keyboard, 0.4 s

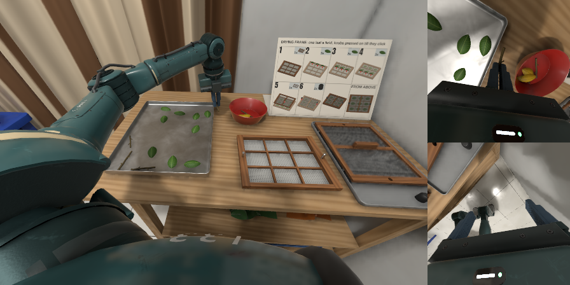R 511 279 58, 0 100 0, 85 0 -53, 110. L 11 335 575, 8 99 13, 98 -10 17, 4. Base. Head 32 44. Camera 408, 0 70 72, 100 0 0

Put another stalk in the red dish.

L> d94 f1 w11 i2 l1 x4
